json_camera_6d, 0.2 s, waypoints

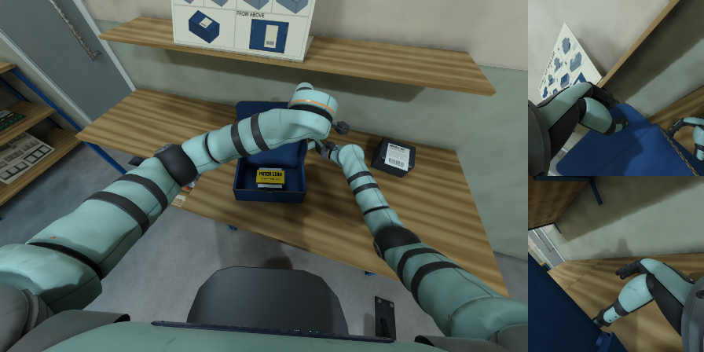R 120 -120 690, -92 17 35, 5 -83 56, 81, tips 13 -10 103, 18 88 105, 3 90 105. L 100 -185 481, 3 7 100, -4 100 -7, 12, tips 13 -27 104, 17 -50 105, 4 -53 105. Base. Head 3 49. Camera 1363, -1 -56 -83
{"right": {"position": [0.120, -0.120, 0.690], "rotation": [-0.383, -0.531, -0.756, 0.052, -0.829, 0.557], "gripper": 0.081, "thumb": [0.013, -0.010, 0.103], "index": [0.018, 0.088, 0.105], "middle": [0.003, 0.090, 0.105]}, "left": {"position": [0.100, -0.185, 0.481], "rotation": [0.998, 0.042, -0.036, -0.044, 0.997, -0.067], "gripper": 0.012, "thumb": [0.013, -0.027, 0.104], "index": [0.017, -0.050, 0.105], "middle": [0.004, -0.053, 0.105]}, "base": [0.000, 0.000, 0.000], "head": [0.056, 0.855]}

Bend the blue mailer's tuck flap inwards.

{"right": {"position": [0.120, -0.120, 0.690], "rotation": [-0.383, -0.531, -0.755, 0.052, -0.829, 0.557], "gripper": 0.081, "thumb": [0.013, -0.010, 0.103], "index": [0.018, 0.089, 0.105], "middle": [0.003, 0.090, 0.105]}, "left": {"position": [0.100, -0.185, 0.481], "rotation": [0.998, 0.042, -0.036, -0.045, 0.997, -0.068], "gripper": 0.008, "thumb": [0.013, -0.029, 0.105], "index": [0.017, -0.049, 0.106], "middle": [0.004, -0.049, 0.106]}, "base": [0.000, 0.000, 0.000], "head": [0.056, 0.856]}
